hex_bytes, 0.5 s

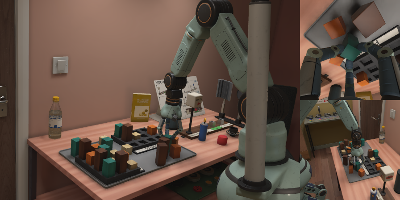R 140 561 1398, 0 100 0, -91 0 41, 33, tips 0 -22 145, 23 12 146, -23 11 146. Base. Camera 646, 3 28 96, 99 -11 0

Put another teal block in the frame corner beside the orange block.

6EC8E65457F97FC93FDFE80082B7EE7CC7E57E28427EC7DD800800800
